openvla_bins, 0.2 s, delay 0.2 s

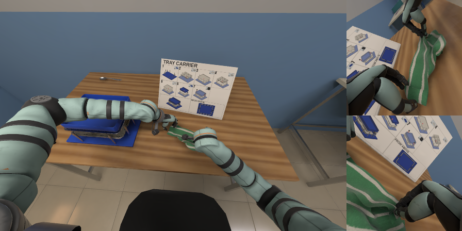R 154 119 580, 3 60 80, 53 -69 50, 0, tips 13 31 104, 18 40 105, 4 34 103. L -17 64 622, -1 62 79, -88 37 -30, 34, tips 12 -16 104, 18 -62 105, 3 -63 106. Base. Head 4 44. Camera 582, -1 -62 -78

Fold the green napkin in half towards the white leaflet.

128 128 128 128 128 128 0 128 128 128 128 128 128 128 128 128 130 128 130 129 111 104 107 128 128 128 128 128 128 128 128 128 128 128 128 128 128
